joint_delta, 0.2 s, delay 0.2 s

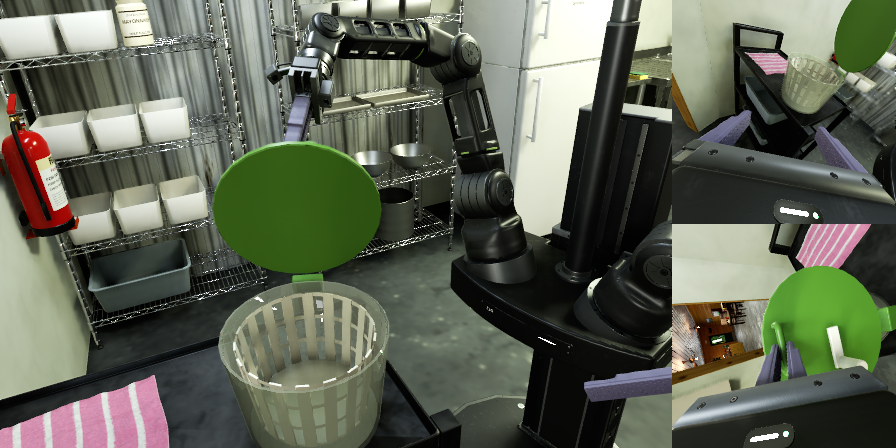R joints -2 -9 -5 89 23 59 27, 547 -218 465, 66 53 -54, -32 -45 -84, 12. L joints 96 15 68 105 33 65 77, 497 292 226, 44 -76 -48, -84 -54 9, 110. Torso joints 537. Camera 931 421 692, -52 -73 -45, -79 61 -7

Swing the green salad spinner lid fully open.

R520424384565618543345497 L499500500500500499501500
